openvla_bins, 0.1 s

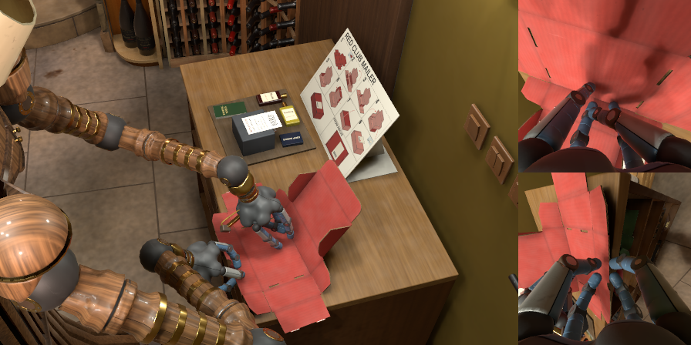R -70 276 1718, 64 26 73, -73 -9 67, 26, tips 0 -22 179, 24 2 180, 3 24 179, -22 0 178. L 50 176 1808, 42 64 64, -89 14 44, 0, tips 0 -28 159, 32 -7 190, -1 -36 190, -31 -5 189. Base. Camera 2329, 0 -64 -77

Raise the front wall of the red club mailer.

134 122 123 136 124 131 31 128 128 128 128 128 128 127 128 128 128 128 128 128 128 128 128 128 128 0 128 128 128 128 128 128 128 128 128 128 128 128 128 128 128
